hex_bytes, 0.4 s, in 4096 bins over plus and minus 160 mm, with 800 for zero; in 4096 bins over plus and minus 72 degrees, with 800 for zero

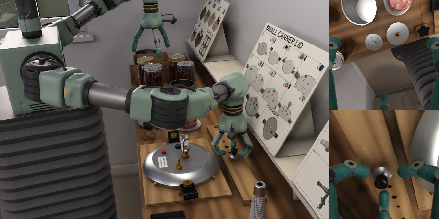R 193 631 979, 3 100 1, -73 2 68, 48, tips 0 -32 133, 28 16 133, -28 16 133. L -65 374 1376, 0 100 0, 29 0 -96, 142, tips 0 82 147, 71 -41 147, -71 -41 147. Base. Camera 673, -2 43 90, 100 5 0

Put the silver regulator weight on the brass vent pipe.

7DE7F88F38067FE7FEA98800800800800800800800800800800800800800800800000800800800800800800800800800800800800
